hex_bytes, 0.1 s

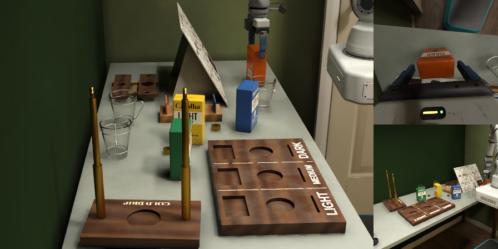R 246 561 1993, 0 100 0, 21 0 -98, 110. Base. Camera 685, 0 39 92, 100 1 0

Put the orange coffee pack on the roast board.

8027FD8447FD80280E000800800800
